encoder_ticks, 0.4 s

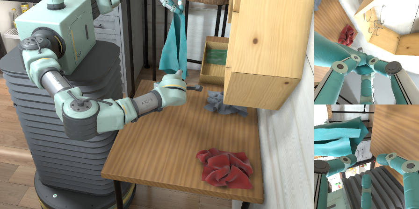R joints 86 49 -91 97 -52 64 -61, 476 -77 196, -16 87 -47, -42 -49 -77, 40, tips 0 -28 146, 24 14 147, -24 14 146. L joints 102 46 -58 131 -129 89 57, 473 79 425, 67 -55 -50, 66 14 74, 0, tips 0 5 148, 6 -4 148, -8 -6 149. Torso joints 261. Base. Camera 622 -1022 846, -16 77 -62, 98 21 0
3031,2601,1009,3154,1451,2776,1355,40,0,-28,146,24,14,147,-24,14,146,3209,2566,1385,3533,576,3065,2699,0,0,5,148,6,-4,148,-8,-6,149,261,0,0,2048

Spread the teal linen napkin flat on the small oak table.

3031,2601,1009,3154,1451,2776,1355,40,0,-27,146,24,14,146,-24,13,146,3140,2601,1440,3454,770,2949,2445,13,0,-11,139,-14,8,134,14,8,134,261,0,0,2048
